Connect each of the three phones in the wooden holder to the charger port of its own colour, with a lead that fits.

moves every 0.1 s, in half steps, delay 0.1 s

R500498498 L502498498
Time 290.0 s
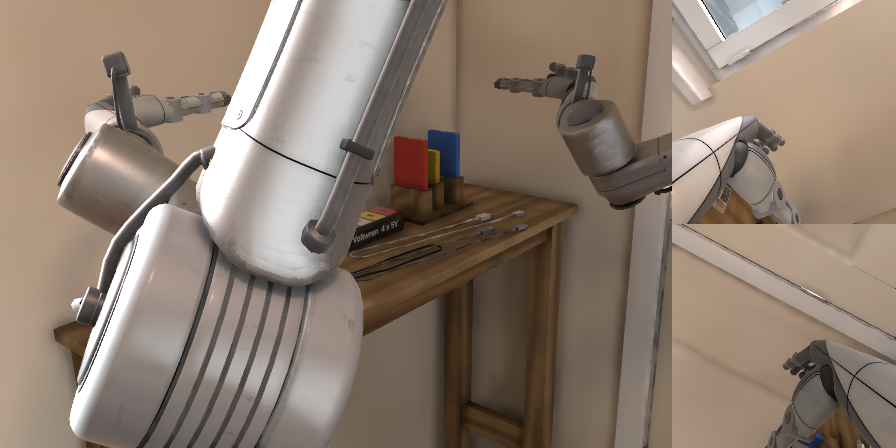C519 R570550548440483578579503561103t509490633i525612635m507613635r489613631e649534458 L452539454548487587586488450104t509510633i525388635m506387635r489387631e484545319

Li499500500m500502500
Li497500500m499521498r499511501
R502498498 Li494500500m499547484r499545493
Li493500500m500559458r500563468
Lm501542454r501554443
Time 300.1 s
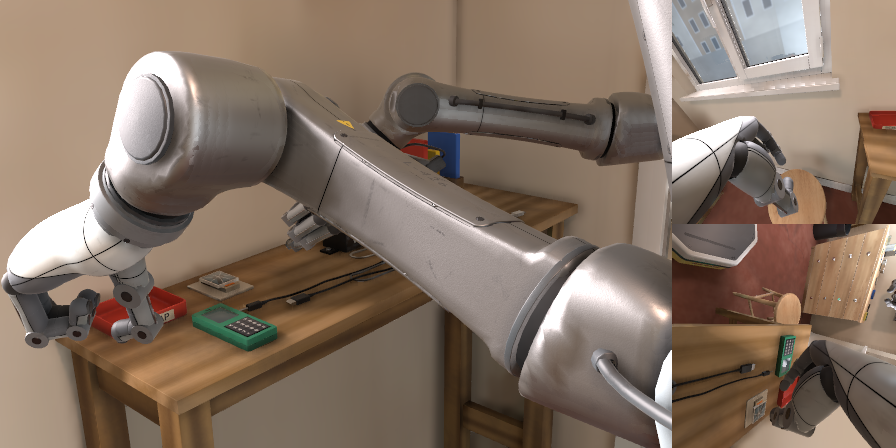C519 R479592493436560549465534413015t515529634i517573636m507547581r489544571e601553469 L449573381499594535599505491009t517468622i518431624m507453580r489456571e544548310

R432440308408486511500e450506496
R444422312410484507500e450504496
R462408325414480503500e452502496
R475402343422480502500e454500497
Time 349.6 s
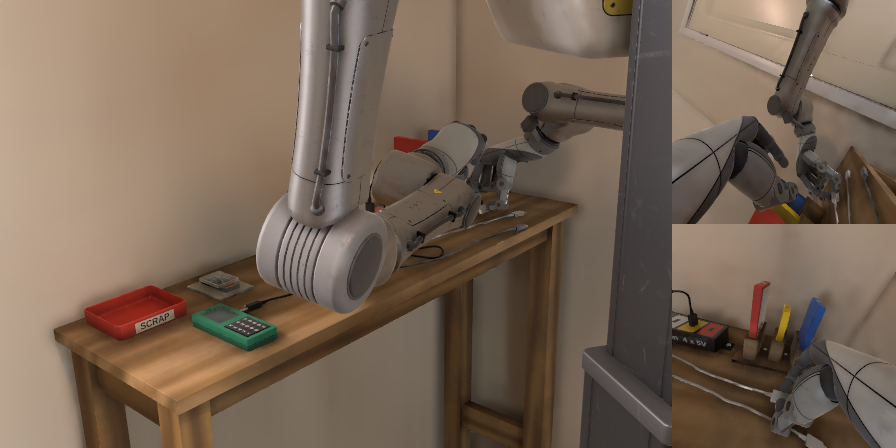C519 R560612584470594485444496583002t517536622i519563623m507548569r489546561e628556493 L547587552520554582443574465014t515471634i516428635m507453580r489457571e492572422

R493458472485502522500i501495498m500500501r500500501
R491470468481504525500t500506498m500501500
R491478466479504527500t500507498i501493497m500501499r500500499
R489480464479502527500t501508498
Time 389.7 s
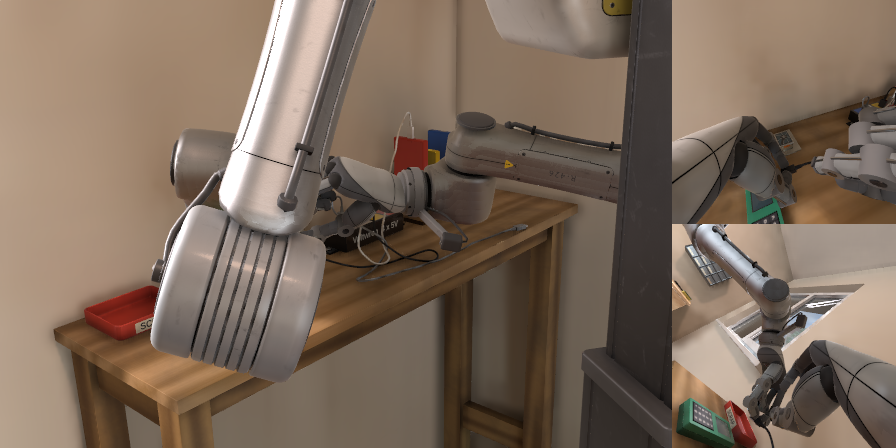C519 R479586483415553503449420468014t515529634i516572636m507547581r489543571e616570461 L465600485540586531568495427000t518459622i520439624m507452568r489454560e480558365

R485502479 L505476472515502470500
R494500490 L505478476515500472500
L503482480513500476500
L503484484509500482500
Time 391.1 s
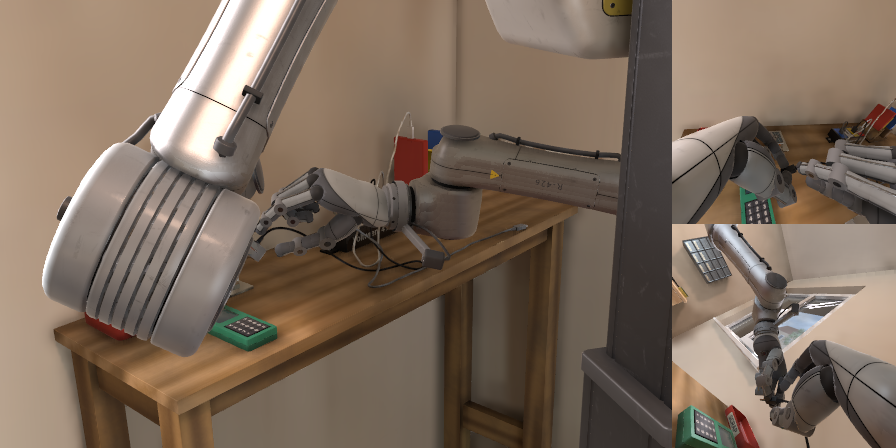C519 R474588480414550507451419468014t515529634i516572636m507547581r489543571e610571458 L466593478562566542565487425000t518459622i520439624m507452568r489454560e470545352

R482508503t500505499i500495499m500500499e478494507
Rt502516495i503484494m500500497r500500498
Rt500501500i500499500m499500500r500500501
Rt500505499i501494499m500500499r500500499
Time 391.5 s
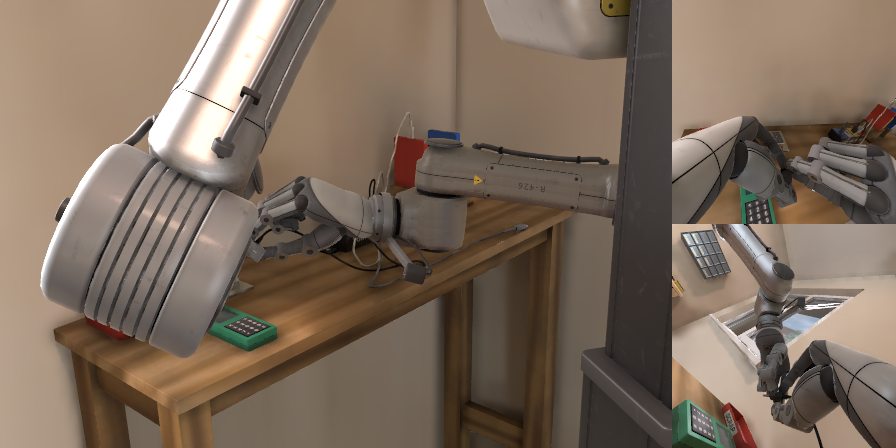C519 R469590480412548509452418468002t516537633i517564634m507547579r489543571e606570459 L466593479562566542565487425000t518459622i520439624m507452568r489454560e470545352

Rt501515494i503482493m500500498r500500497
Rt503530486i506469484m500500496r500500497
Rt503529485i506469483r500500497
Rt503529486i506468483m500500497r500500497
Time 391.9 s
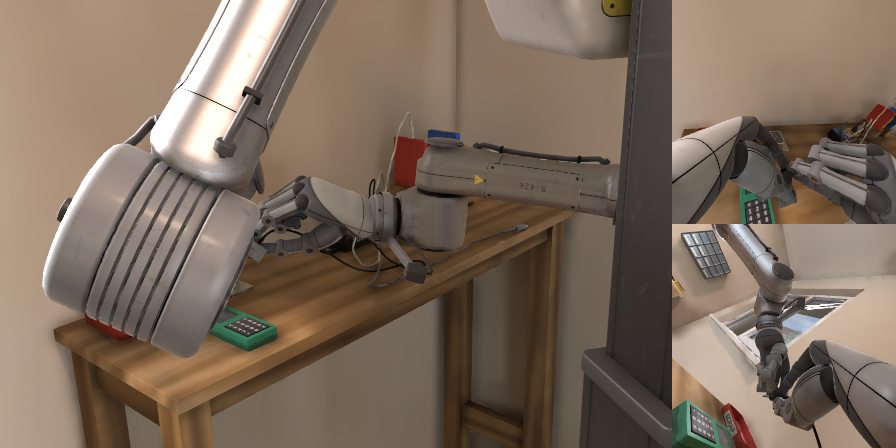C519 R469590480412548509452418468000t517542632i518561634m507547577r489543568e606570459 L466593478562566542565487425000t518459622i520439624m507452568r489454560e470545352

Rt503529486m500500497
Rt503529486m500500497r500500497 Lt502491497i500508496m500499500r500499500
R502500498t503529485m500500497r500501497
Rt503529485i506468482m500500497
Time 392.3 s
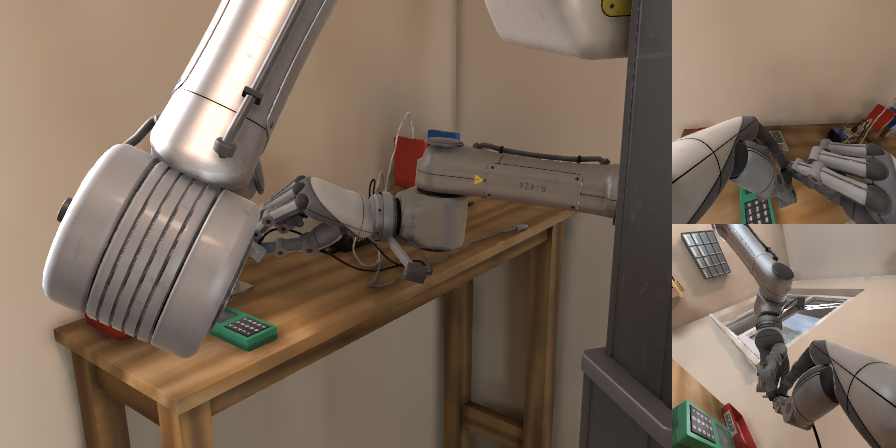C519 R469590480412548509452418468000t517542632i518561634m507548573r489544565e606570459 L466593478562566542565487425000t518459622i520439624m507452568r489454560e470545352

Rt503529485m500500497r500501497
Rt503529486m500500497r500501498 Lt502493497i501506497
Rt503529486m500501497r500501498 Lt501498499i501502499
Rt503529486r500501499 Lt500501500i500499500
Rt503529485r500501499
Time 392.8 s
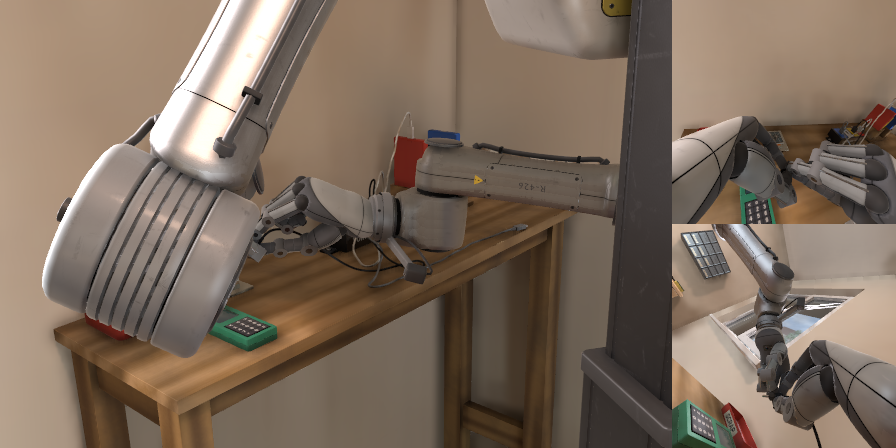C519 R469590480412548509452418468000t517542632i518561634m507548569r489545561e606570459 L466593478562566542565487425000t518460622i519439624m507451568r489453560e470545352

Rt503529485 Lt500501500
Rt503529485 Li500499500
Rt503529485 Lt500503500i500497500
Rt503529485 Lt499507500i499493500m500501503r500501503
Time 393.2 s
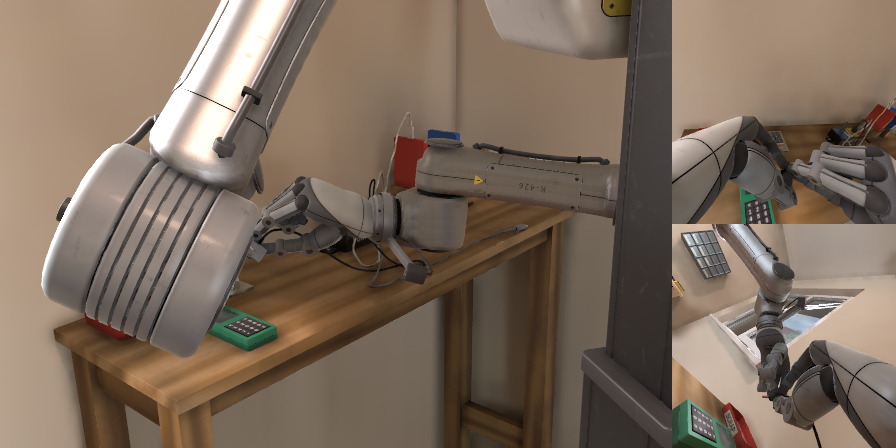C519 R469591480413548509452418468000t517542632i518561634m507549568r489546560e606570459 L466593478562566542565487425001t518462622i519438624m507451568r489453560e470545352

Rt503529486 Lm500502507r500501506
Rt503529486 Lt499504500m500502508r500501506
Rt503529486 Lt500501500m500501508r500501506
Rt503529485 Lm500500505r500501505
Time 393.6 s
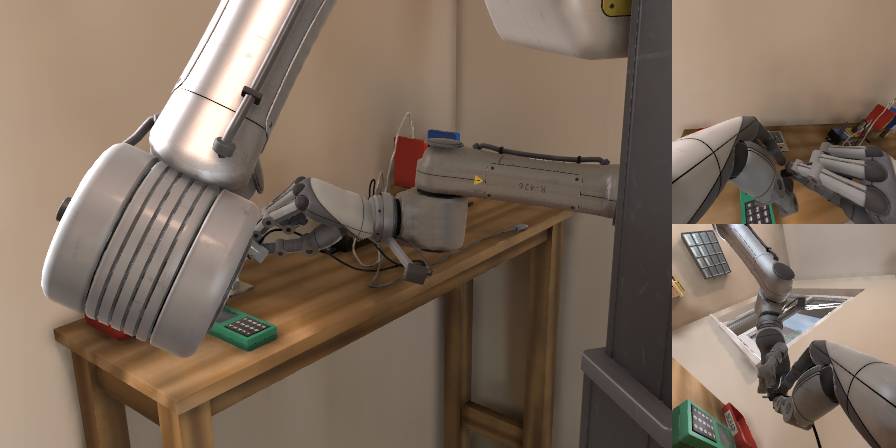C519 R469591480413548509452418468000t517542632i518561634m507549568r489546560e606570459 L466593478562566542565487425010t517468622i518431624m507453574r489455565e470545352

Rt503529485 L500496498r500502504
Rt503529485 L490484490m500499502
R504496500502500500500t503529485 L482474485500500502500r500501501
R514492514506498494500t503529486 L492478498498498514500r500500501
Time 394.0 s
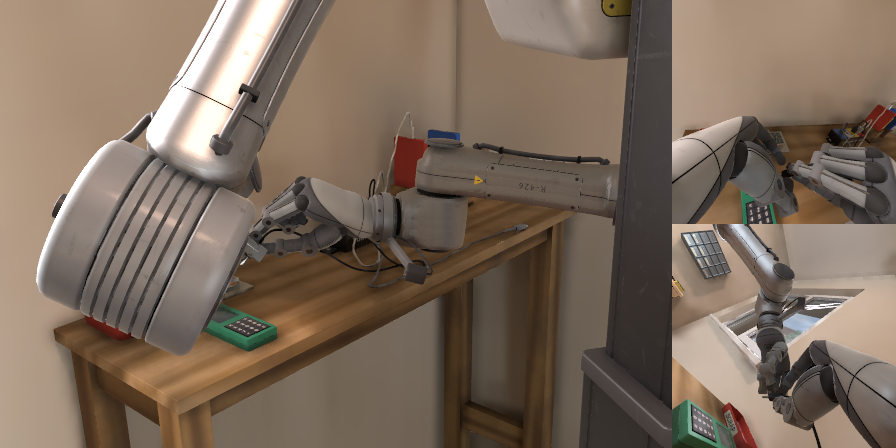C519 R469591480413548509452418468000t517542632i518560634m507549568r489546560e606570459 L465592478562566542565487425010t517468622i518431624m507453579r489457571e469544351

R529488533510496490500t503529486 L507488518495496524500
R546482554515494484500t503529486 L523496533495494532500
R556476570519494481500t503529486 L531502539495494534500
R560472576521494479500t503529485 L533504541495492534500
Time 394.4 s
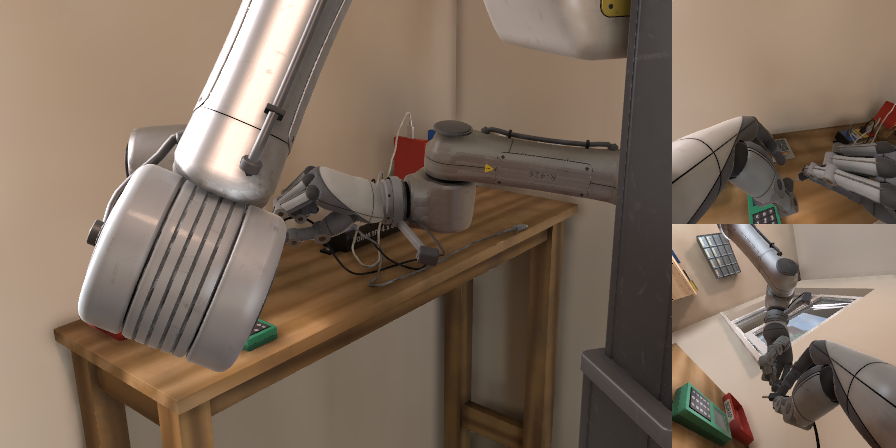C519 R475589487416553510447425461000t517542632i518560634m507549568r489546560e613567470 L465590480550576542568495427010t517468622i518430624m507453580r489457571e477550355

R560472576521492477500t503529485 L533504539493492534500
R560472576523492475500t503529485 L531504535493494532500
R560472576523492475500t503529486 L527504533495494530500
R560472578523492477500t503529486 L521504525497494522500e541522535
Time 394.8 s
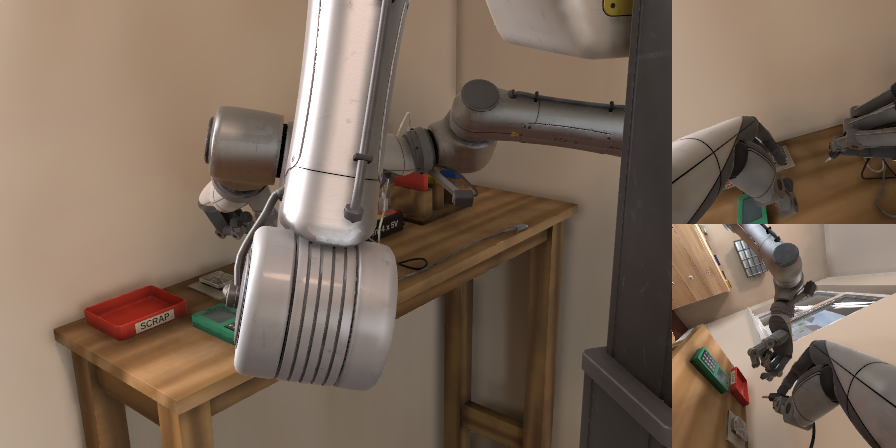C519 R488583504426565516438442447000t517542632i518560634m507549568r489546560e624559489 L470591489528588540572509431010t517468622i518430624m507453580r489457571e494562366

R562472578523492477500t503529486 L517502517497496516500e515512522
R562472576523492475500t503529486 L510500508e504506512
R560472576523492475500t503529486 Le500502506
R560474578521492477500t503529486 L500498498
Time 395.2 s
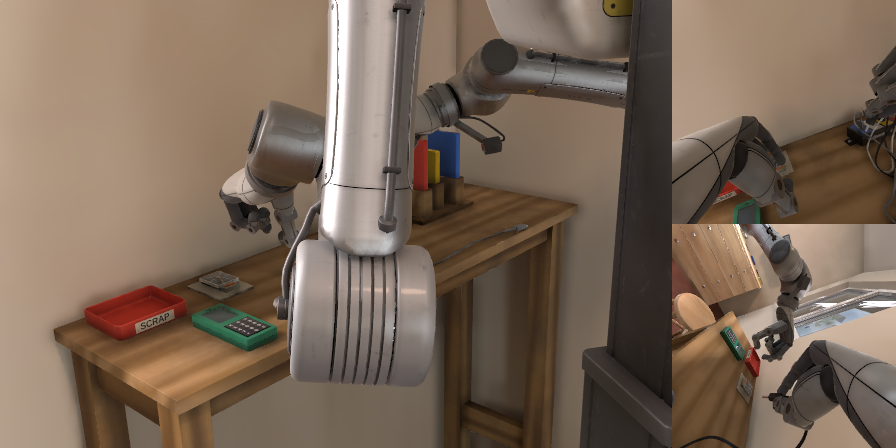C519 R502578522437574524433465435000t517542632i518560634m507549568r489546560e632548504 L473592494515591538572516433010t517468622i518430624m507453580r489457571e500566372

R562474578521492477500t503529486
R562476578519494479500t503529486
R559476580517496483500t503529486
R557478582512496486500t503529486
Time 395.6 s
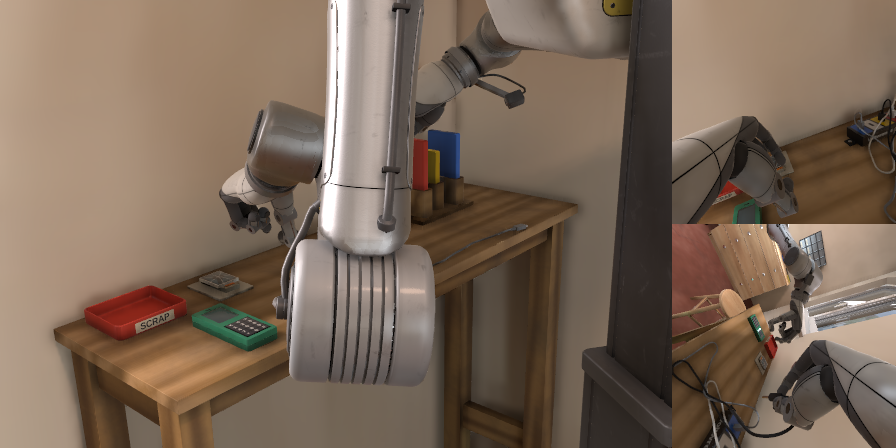C519 R515573540449579533433487427000t517542632i518560634m507549568r489546560e638534515 L473592494515591538572516433010t517468622i518430624m507453580r489457571e500566372

R557480582506498490500t503529486
R557482584t504532484i507467482
R557482584502500498500t504532484
R557482586t504532484
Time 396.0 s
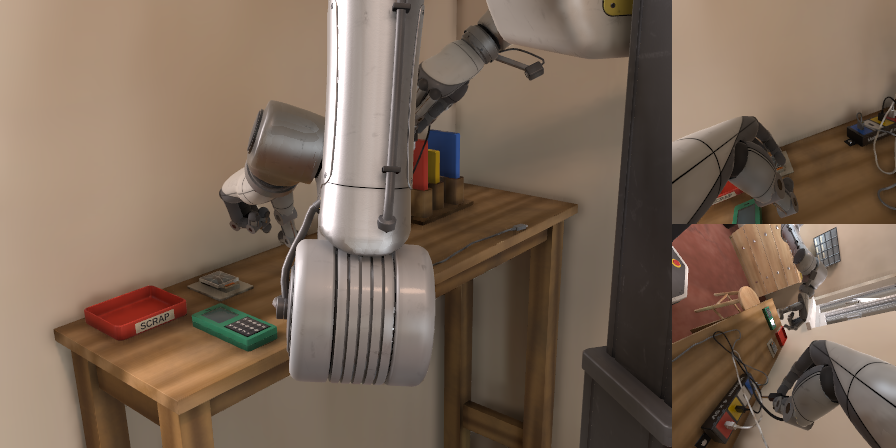C519 R528569559454581537434496425000t517542632i518560634m507549568r489546560e643524521 L473592493515591538572516433010t517468622i518430624m507453580r489457571e500566372

R557484586t504532484i507466481
R555484586500500500500t504532484
R549484586t504532484
R517488589t504533484
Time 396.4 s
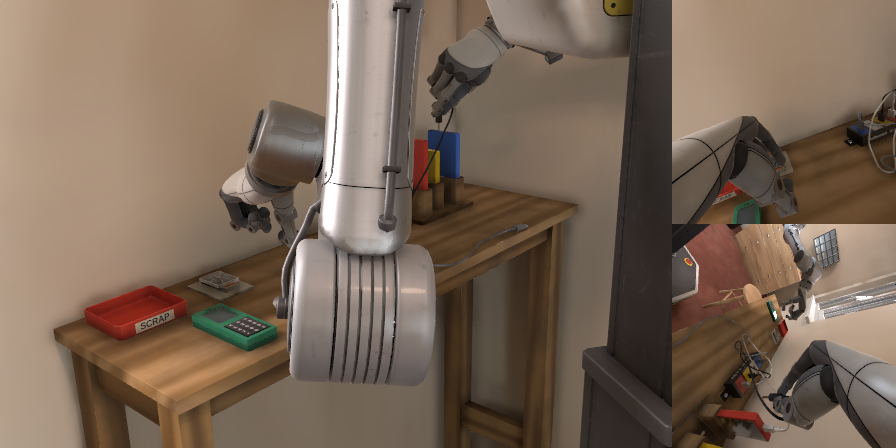C519 R540566578453580537434496425000t517542632i518560634m507549568r489546560e644518524 L473592493515591538572516433010t517468622i518430624m507453580r489457571e500566371

R485496586t504533484
R466522563t504533484
R467550537t504533483i507465480
R479554515t504533483
